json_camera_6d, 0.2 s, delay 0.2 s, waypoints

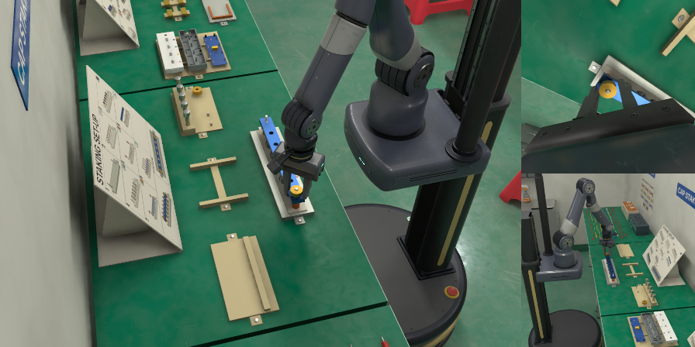R 86 40 1440, -1 71 71, -90 -31 30, 37. Base. Camera 1925, 0 -71 -71
{"arm": {"position": [0.086, 0.040, 1.440], "rotation": [-0.438, 0.633, -0.638, -0.899, -0.315, 0.304], "gripper": 0.037}, "base": [0.000, 0.000, 0.000]}

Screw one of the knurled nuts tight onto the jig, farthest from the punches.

{"arm": {"position": [0.086, 0.039, 1.441], "rotation": [0.371, 0.661, -0.652, -0.929, 0.257, -0.267], "gripper": 0.037}, "base": [0.000, -0.001, 0.001]}
